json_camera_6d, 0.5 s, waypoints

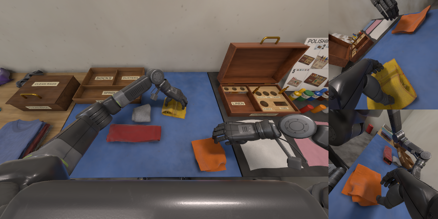R 250 140 473, -13 53 84, -98 -22 -2, 34, tips 15 22 124, 21 71 125, 4 71 125, -12 72 121, -27 73 110. L 64 -20 649, 4 55 83, -98 -14 14, 86, tips 15 6 124, 21 -95 125, 4 -95 125, -13 -96 122, -27 -95 107. Base. Head 0 54. Camera 554, 0 -55 -84
{"right": {"position": [0.250, 0.140, 0.473], "rotation": [-0.174, 0.822, -0.541, -0.976, -0.218, -0.016], "gripper": 0.034, "thumb": [0.015, 0.022, 0.124], "index": [0.021, 0.071, 0.125], "middle": [0.004, 0.071, 0.125], "ring": [-0.012, 0.072, 0.121], "little": [-0.027, 0.073, 0.110]}, "left": {"position": [0.064, -0.020, 0.649], "rotation": [-0.197, 0.824, -0.531, -0.979, -0.141, 0.145], "gripper": 0.086, "thumb": [0.015, 0.006, 0.124], "index": [0.021, -0.095, 0.125], "middle": [0.004, -0.095, 0.125], "ring": [-0.013, -0.096, 0.122], "little": [-0.027, -0.095, 0.107]}, "base": [0.000, 0.000, 0.000], "head": [0.000, 0.951]}

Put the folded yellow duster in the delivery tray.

{"right": {"position": [0.250, 0.140, 0.473], "rotation": [-0.174, 0.823, -0.540, -0.976, -0.217, -0.016], "gripper": 0.034, "thumb": [0.015, 0.022, 0.124], "index": [0.021, 0.071, 0.125], "middle": [0.004, 0.071, 0.125], "ring": [-0.012, 0.072, 0.121], "little": [-0.027, 0.074, 0.110]}, "left": {"position": [0.039, -0.036, 0.634], "rotation": [-0.173, 0.828, -0.533, -0.984, -0.120, 0.134], "gripper": 0.085, "thumb": [0.015, 0.003, 0.124], "index": [0.021, -0.096, 0.125], "middle": [0.004, -0.096, 0.125], "ring": [-0.013, -0.097, 0.122], "little": [-0.028, -0.097, 0.106]}, "base": [0.000, 0.000, 0.000], "head": [0.000, 0.950]}
